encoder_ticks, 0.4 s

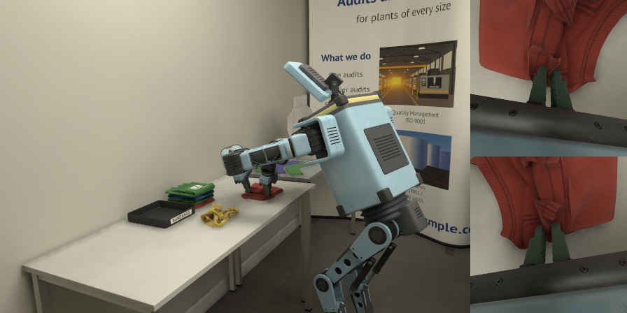R joints 107 -17 -100 76 66 -100 80, 432 117 36, 29 -30 -91, 20 -91 37, 11. L joints 99 40 -81 91 91 -70 -119, 543 144 38, -2 -39 -92, -25 89 -37, 8. Torso joints 390. Base. Camera -869 1632 616, 70 -69 -19, -71 -70 -4
3270,1851,907,2917,2801,908,2958,11,3176,2500,1121,3081,3089,1254,699,8,390,0,0,2048

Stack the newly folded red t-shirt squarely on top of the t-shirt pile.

3267,1863,925,2934,2798,929,2960,34,3175,2516,1126,3089,3093,1251,692,34,390,0,0,2048
